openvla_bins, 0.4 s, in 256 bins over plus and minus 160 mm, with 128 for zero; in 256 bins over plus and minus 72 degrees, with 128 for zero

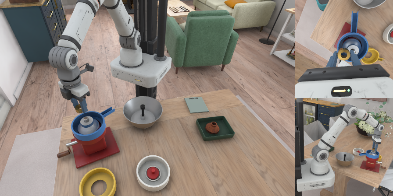R -274 37 744, 0 74 67, 85 36 -39, 40. Base. Camera 756, 0 -75 -66

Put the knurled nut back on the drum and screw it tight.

142 144 118 128 121 121 2 128 128 128
